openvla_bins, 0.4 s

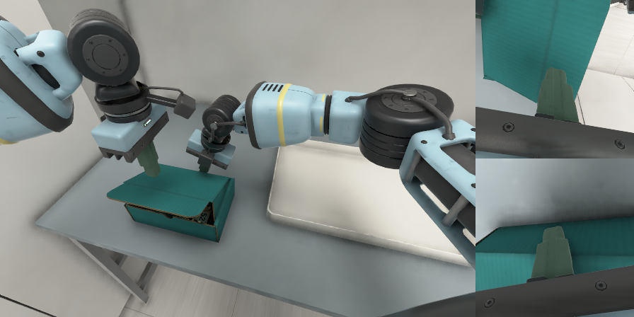R -98 37 615, -32 62 72, 91 41 5, 0. L -157 19 401, 0 72 69, -26 67 -70, 0. Base. Head -11 44. Camera 1365, 0 -73 -69

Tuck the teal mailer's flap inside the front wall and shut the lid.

128 128 128 128 128 128 0 130 150 115 91 121 135 0 128 128 128 128 128
